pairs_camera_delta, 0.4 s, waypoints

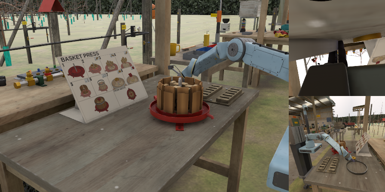R 144 -37 1464, -65 59 47, -37 30 -88, 4. Base. Camera 1256, -1 -95 -32

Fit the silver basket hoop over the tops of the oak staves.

position x=+25 y=+8 z=-24 rotation rx=-0.5 ry=+0.1 rz=-0.2 grip=-4 | base forward=+0 left=+0 turn_left=+0.0
